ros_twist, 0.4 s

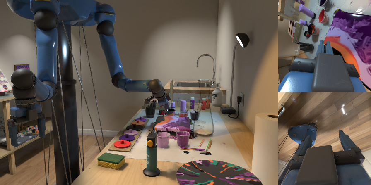R 363 -499 132, 0 0 -100, 1 -100 0, 94. L 513 292 128, -8 75 -65, 50 -54 -68, 9. Base. Camera 1161 -898 426, -58 80 -15, 81 59 -1

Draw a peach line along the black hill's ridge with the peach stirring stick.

right_twist: {linear: {x: 0.000, y: 0.000, z: 0.000}, angular: {x: 0.00, y: 0.00, z: 0.00}}
right_gripper: {position: 0.094}
left_twist: {linear: {x: 0.005, y: -0.014, z: 0.001}, angular: {x: -0.02, y: 0.00, z: -0.09}}
left_gripper: {position: 0.000}
cmd_vel: {linear: {x: 0.000, y: 0.000}, angular: {z: 0.000}}
